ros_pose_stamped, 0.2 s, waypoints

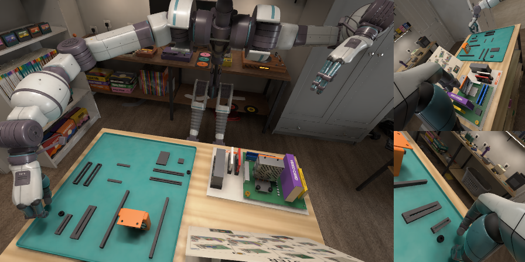R 846 -479 69, 4 -8 -100, 91 42 1, 11, tips 21 36 153, 23 80 155, 8 54 93. L 331 429 385, 0 0 -100, -77 64 0, 119, tips 21 12 152, 34 -127 155, 9 -129 155. Base. Camera 1056 16 694, -74 -7 -67, -15 99 7
right_pose: {position: {x: 0.8460, y: -0.4794, z: 0.0692}, orientation: {x: 0.538, y: 0.842, z: -0.020, w: 0.038}}
right_gripper: {position: 0.0112}
right_thumb: {thumb_x: 0.0211, thumb_y: 0.0356, thumb_z: 0.1533}
right_index: {index_x: 0.0231, index_y: 0.0801, index_z: 0.1546}
right_middle: {middle_x: 0.0083, middle_y: 0.0542, middle_z: 0.0929}
left_pose: {position: {x: 0.3308, y: 0.4290, z: 0.3851}, orientation: {x: -0.423, y: 0.906, z: -0.002, w: 0.000}}
left_gripper: {position: 0.1190}
left_thumb: {thumb_x: 0.0210, thumb_y: 0.0121, thumb_z: 0.1524}
left_index: {index_x: 0.0338, index_y: -0.1267, index_z: 0.1547}
left_middle: {middle_x: 0.0086, middle_y: -0.1285, middle_z: 0.1546}
base: {forward: 0.0000, left: 0.0000, turn_left: 0.000}

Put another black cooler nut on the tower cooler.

right_pose: {position: {x: 0.8460, y: -0.4792, z: 0.0691}, orientation: {x: 0.538, y: 0.842, z: -0.021, w: 0.039}}
right_gripper: {position: 0.0110}
right_thumb: {thumb_x: 0.0212, thumb_y: 0.0355, thumb_z: 0.1534}
right_index: {index_x: 0.0226, index_y: 0.0806, index_z: 0.1546}
right_middle: {middle_x: 0.0080, middle_y: 0.0544, middle_z: 0.0927}
left_pose: {position: {x: 0.3307, y: 0.4290, z: 0.3850}, orientation: {x: -0.422, y: 0.906, z: -0.003, w: 0.000}}
left_thumb: {thumb_x: 0.0220, thumb_y: 0.0125, thumb_z: 0.1528}
left_index: {index_x: 0.0339, index_y: -0.1283, index_z: 0.1548}
left_middle: {middle_x: 0.0086, middle_y: -0.1291, middle_z: 0.1546}
